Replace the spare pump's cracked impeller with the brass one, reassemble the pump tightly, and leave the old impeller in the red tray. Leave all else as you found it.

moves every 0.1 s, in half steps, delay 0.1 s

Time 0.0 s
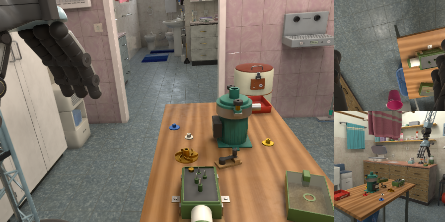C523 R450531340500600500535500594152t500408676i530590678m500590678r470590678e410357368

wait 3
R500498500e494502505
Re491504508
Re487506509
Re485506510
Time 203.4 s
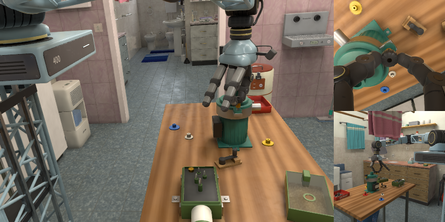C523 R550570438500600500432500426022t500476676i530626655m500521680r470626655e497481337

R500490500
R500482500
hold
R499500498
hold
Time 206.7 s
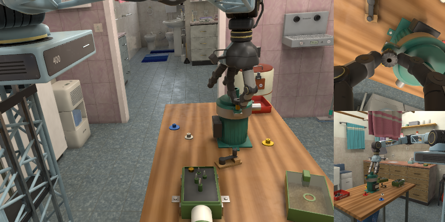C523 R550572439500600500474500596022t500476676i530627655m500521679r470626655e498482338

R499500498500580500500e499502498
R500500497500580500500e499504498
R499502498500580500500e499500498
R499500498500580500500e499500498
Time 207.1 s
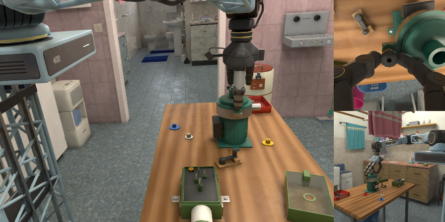C523 R550572438500600500540500592022t500476676i530627655m500521679r470626655e497482337

R499500498498580501500
R499502498498580501500e503502503
R499500498500580500500t500502499m500497498
R499500498500580500500t500503499m500495497e499502498
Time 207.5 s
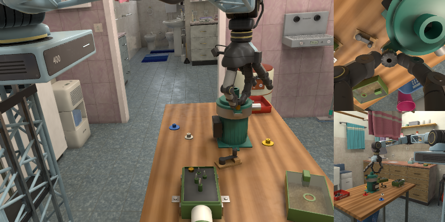C523 R550572438500600500581500559022t500476676i530627655m500521679r470626655e498481338

R499502498500580500500t500505499m500492496
R500500500500580500500t500506498m500488495e500502500
R499500498500580500500t500508498m500485495
R500500500500578500500t500509497m500482494e500500500
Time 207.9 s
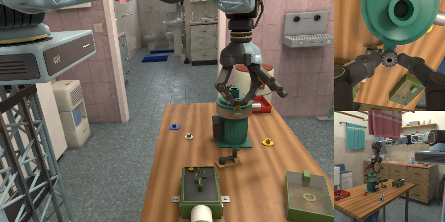C523 R550572438500600500600500495023t500476676i530627655m500522678r470626655e497481337

R498500501500578500500e500504500
R498500501500580500500e501506502
R497500500500580500500t500502499m500497500
R498500501500580500500t500504499m500494500e500498500
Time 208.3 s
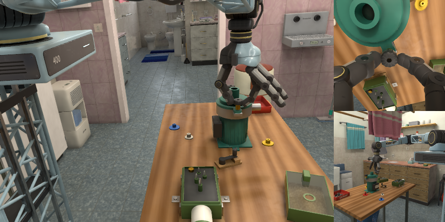C523 R550572438500600500580500440023t500475676i530626655m500521678r470626655e497481337

R498500501500580500500t500505498m500492499e500502500
R500502500500580500500t500507498m500488498e500500500
R500500500500580500500t500509498m500485496e500500500
R498500501500580500500t500511497m500484494
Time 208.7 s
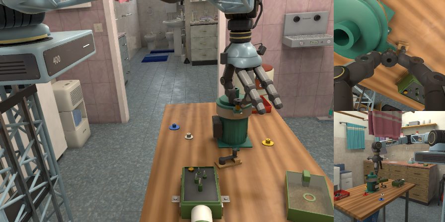C523 R549572438500600500531500405022t500475676i530627655m500521680r470626655e497481337

R498502501500580500500e501500502
R500502500500570500500
R500500500500540500500t500502499m500497498
R500500500t500504498m500495497
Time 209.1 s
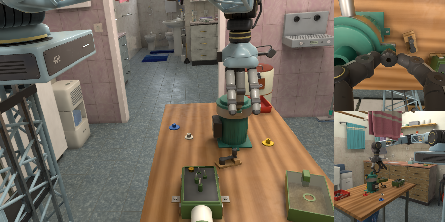C523 R549572438500600500486500401022t500475676i530627655m500521679r470626655e497480337

Rt500506498m500493496
Rt500508497m500490495
R500500500501500502500t500505498m500493497
Rt500501500m500499500e500506500
R500500500500500500500t500499501m500500501
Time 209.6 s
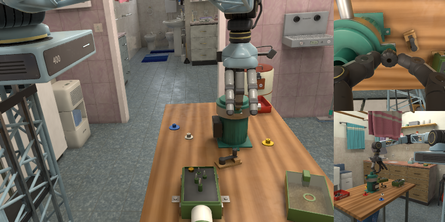C523 R549572439500600500484500401023t500476676i530626655m500522678r470626655e497481338

Rt500499501m500501501
R500500500500494500500t500498500m500501500
R500500500500478500500m500501500e501504502
R500498500500460500500t500495499m500504499
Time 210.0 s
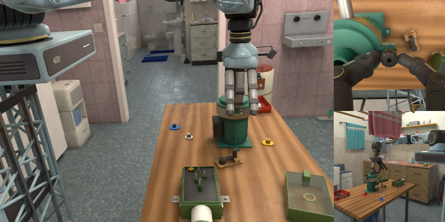C523 R549572438500600500488500401027t500474677i530626655m500523679r470626655e497481338

R500498500500440500500t500494499i500499501m500506499r500499501e500502500
R500498500500426500500t500496500e500502500
R500498500500420500500t500498500m500503500e501504502
R500498500500420500500i500499501r500499501
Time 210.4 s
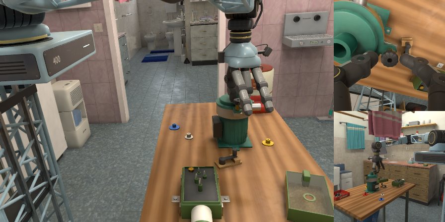C523 R549572439500600500527500404036t500469676i530626655m500528678r470626656e497481338

R500498500500420500500e500498500
R500498500500420500500e500502500
R500498500500420500500e500502500
R500498500500420500500e500500500
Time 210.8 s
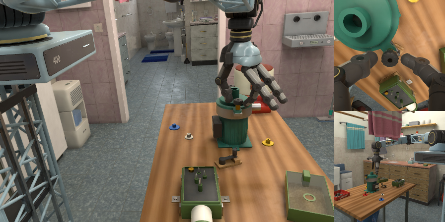C523 R550572439500600500582500442037t500469676i530625656m500529678r470625657e498481338

R500498500500420500500e500500500
R500500500500420500500e499500498
R500500500500420500500e499500498
R500498500500418500500e499500498
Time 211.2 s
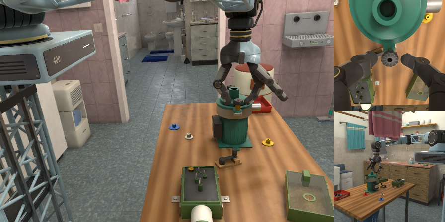C523 R550572439500600500600500499037t500469676i530625656m500529678r470625657e498481338

R500498500500418500500e498502494
R499500498500420500500
R500500500500420500500e500498500
R500500500500420500500e499508498
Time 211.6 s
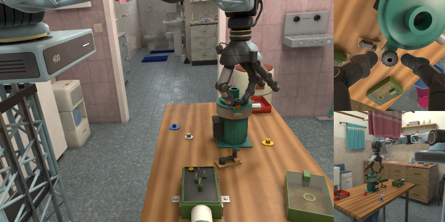C523 R550571438500600500586500550037t500469676i530625656m500529678r470625657e498481338

R500498500500420500500
R500498500500420500500e500500500
R500500500500420500500e500504500
R500502500500420500500e500504500
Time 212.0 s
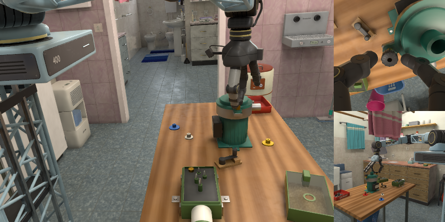C523 R550571439500600500542500591037t500469676i530625656m500529678r470625657e497481338

R500500500500420500500e501504502
R500500500500420500500
R500500500500420500500e500502500
R500500500500418500500
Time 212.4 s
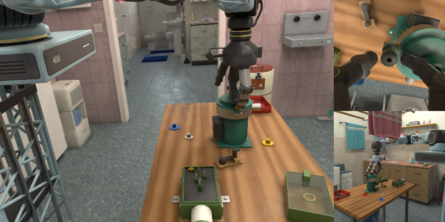C523 R550571438500600500476500597037t500469676i530625656m500529678r470625657e497482337

R500502500500418500500e500500500
R501500502500420500500e501502502
R500500500500420500500e501506502
R500500500500420500500e501504502
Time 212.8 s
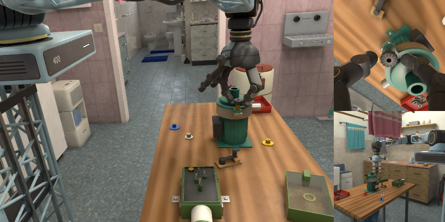C523 R550571439500600500430500571037t500469676i530625656m500529678r470625657e497482337

R500502500500420500500e501502502
R500502500500420500500e500498500
R500502500500420500500e501500502
R500502500500420500500e501502502
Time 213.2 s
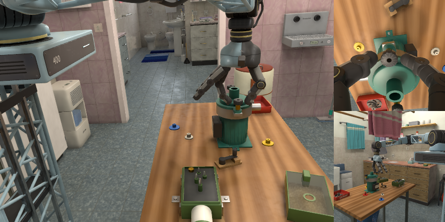C523 R550572439500600500401500511037t500469676i530625656m500529678r470625657e497482337

R501502502500420500500e503502503
R500500500500420500500e501504502
R500500500500420500500
R500502500502418499500e497498497
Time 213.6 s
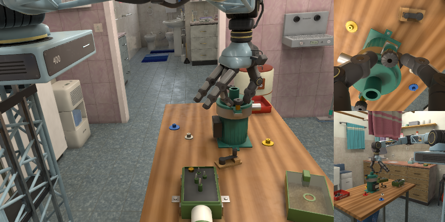C523 R550572439499600500412499452037t500469676i530625656m500529678r470625657e498482338

R500502500502418499500e497504497
R498500501500436500500
R500500500500468500500
hold
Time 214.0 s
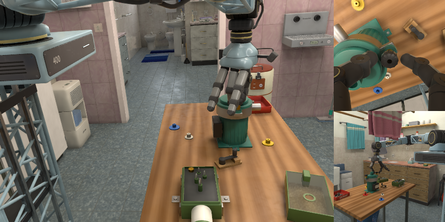C523 R550572439500600500447500415037t500469676i530625656m500529678r470625657e498482338

R499500498500500500500
hold
hold
Rt500509500i500501499m500492500r500501499
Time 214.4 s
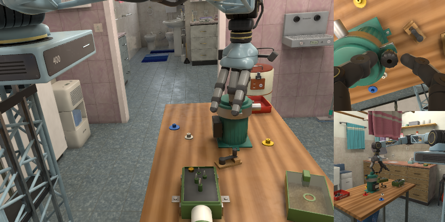C523 R550572439500600500448500414037t500469676i530625656m500529678r470625657e498482338

Rm500490500
hold
Rm500494500
Rt500505499m500490499
Rt500507498m500487497
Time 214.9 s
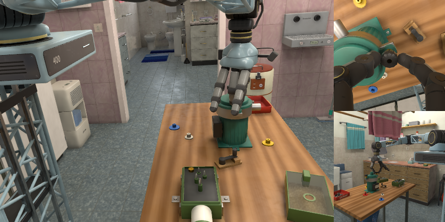C523 R550572439500600500448500414024t500475677i530626656m500522679r470626656e498482338

Rt500509497m500484496
Rt500511497m500481494
Rt500513496m500479492
Rt500514495m500478491
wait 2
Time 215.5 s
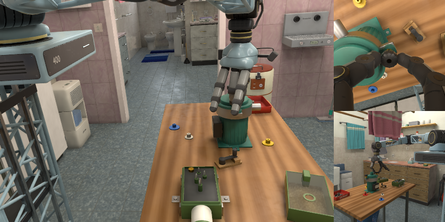C523 R550572438500600500448500414022t500476676i530626656m500521679r470626656e498482338

R501500502500534500500e501504502
R501500502500568500500e501504502
R501500502500582500500e501506502
R501500502500584500500e501506502
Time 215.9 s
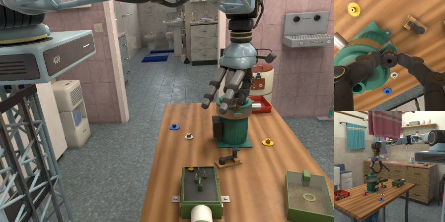C523 R550572439499600500419499441022t500476676i530626655m500521679r470626656e498483338

R501500502500584500500
R501500502499584498500e501498502
R501500502499584498500
R501500502502582499500e499506498
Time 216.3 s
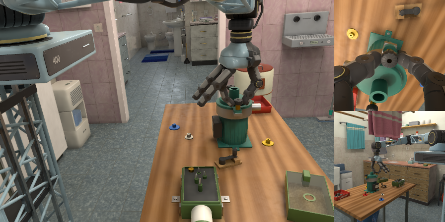C523 R550572439500600499400500500022t500476676i530626655m500521679r470626656e498482338

R501500502502582499500
R501500502500584500500e501504502
R501500502500584500500t500502499m500495498
R501500502500582500500t500503499m500493497e500502500
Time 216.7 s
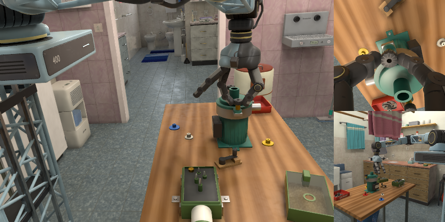C523 R550572439500600500419500558022t500476676i530626655m500521679r470626656e498483338

R500500500500582500500t500505499m500491496e500504500
R500502500500582500500t500507498m500488494e500504500
R500500500500582500500t500509498m500486494e500500500
R500500500500582500500t500511497m500484494e500502500
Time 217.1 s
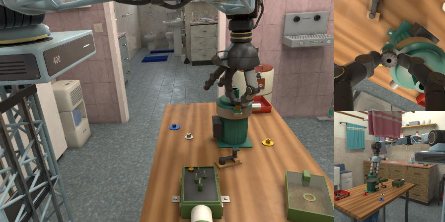C523 R550573439500600500460500592023t500475676i530626655m500521678r470626656e498483338

R500500500500582500500e500502500
R500500500500582500500e500502500
R500500500500584500500t500503499m500496500
R500500500500584500500t500505498m500494500e499498498
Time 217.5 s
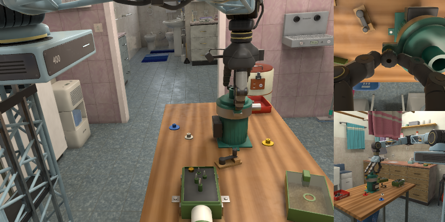C523 R550573439500600500529500596023t500475676i530626655m500521678r470626656e498482338

R500500500500582500500t500506498m500491500e500508500
R500500500500582500500t500509497m500488498
R500502500500582500500t500511497m500486497e500502500
R498502501500582500500t500513496m500485495e500504500
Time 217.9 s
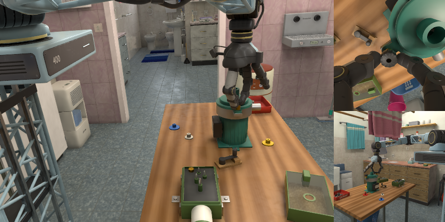C523 R550572438500600500574500567022t500475676i530626655m500521680r470626656e498483338

R500502500500582500500e500502500
R500502500500582500500e500502500
R498502501500582500500t500503499m500497497e500502500
R498502501500582500500t500504499m500496496e500502500
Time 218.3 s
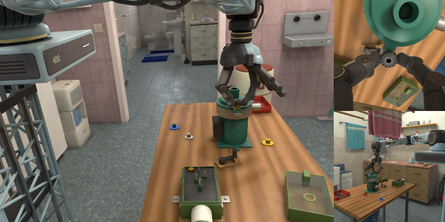C523 R550573438500600500600500504022t500475676i530626655m500521680r470626656e497483337

R501500502500582500500t500506498e501504502
R501500502500584500500t500508498m500492495
R500500500500584500500t500509497m500489495e500500500
R500500500500582500500t500511497m500486496e499502498
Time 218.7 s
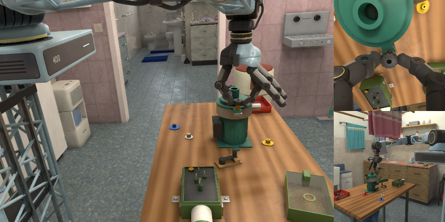C523 R550573438500600500587500451023t500476676i530626655m500522677r470626656e498483337

R501500502500582500500e500500500
R500498500500582500500e500502500
R500500500500582500500t500501500m500495501
R500500500500582500500t500501499m500492500e500502500
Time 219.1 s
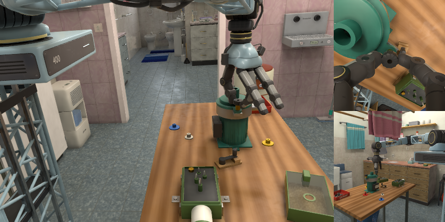C523 R550573439500600501536501407022t500477676i530626655m500522678r470626656e497483337

R500500500498582501500t500502499m500489499e503506503
R501502502498578501500t500504498m500485497
R501502502500548500500t500506498m500484495
Rt500508497m500482492
